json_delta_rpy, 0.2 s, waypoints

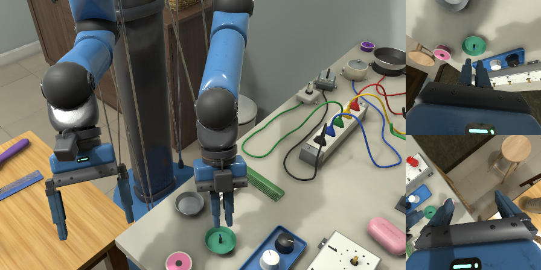R 421 -413 981, 55 -23 -80, -35 -94 3, 94. L 494 -199 881, 36 -21 -91, 53 85 2, 14. Camera 800 -508 1479, -58 48 -66, 64 77 1

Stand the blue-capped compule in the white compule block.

{"right": {"position": {"x": 0.2, "y": 0.0, "z": -0.1}}, "left": {"position": {"x": 4.7, "y": -3.9, "z": -18.3}, "rotation": {"roll": -1.0, "pitch": 0.3, "yaw": 2.4}}}
